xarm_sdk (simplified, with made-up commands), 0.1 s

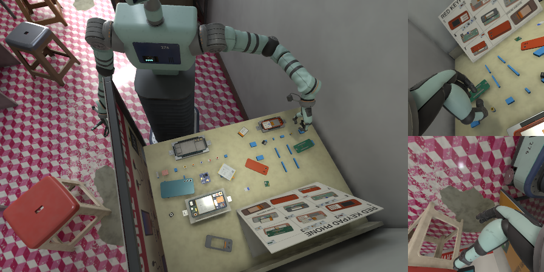R 185 -492 467, 81 -51 -27, 3 50 -87, 81, tips 13 -10 103, 18 89 104, 3 90 105. L 338 655 912, 7 -12 -99, -90 -43 -1, 9, tips 15 -24 90, 15 -55 91, 5 -37 62. Base. Camera 792 155 1759, -42 5 -91, 0 100 6
right.set_servo_cartesian([184.7, -492.4, 467.4, -107.3, 24.9, -129.7])
right.set_gripper_position(850)
right.move_thumb(12.6, -10.3, 103.3)
right.move_index(17.8, 89.0, 104.3)
right.move_middle(3.4, 89.6, 105.3)
left.set_servo_cartesian([337.8, 654.7, 912.1, -179.6, -8.0, -64.9])
left.set_gripper_position(96)
left.move_thumb(15.0, -24.2, 90.0)
left.move_index(14.6, -55.1, 91.3)
left.move_middle(5.3, -36.6, 62.2)
base.move(0.0, 0.0, 0.0)

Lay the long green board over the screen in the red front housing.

right.set_servo_cartesian([184.8, -489.5, 470.6, -107.0, 24.7, -129.6])
left.set_servo_cartesian([337.9, 660.1, 907.9, -179.8, -8.4, -64.8])
left.move_thumb(15.0, -24.3, 90.0)
left.move_index(14.1, -54.4, 91.3)
left.move_middle(5.3, -36.6, 62.4)
base.move(-1.2, 42.3, -1.4)
